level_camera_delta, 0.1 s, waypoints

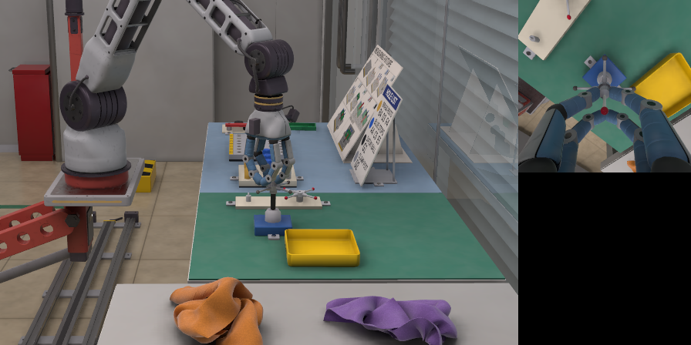R 23 533 1734, 0 100 0, 75 0 -66, 9, tips 19 -12 146, 18 13 146, -18 6 144, -18 -5 144. Camera 1534, 0 29 96, 100 -1 0

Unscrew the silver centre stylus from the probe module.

R513499495500413500491t500513494i500481491m500488494r500513493
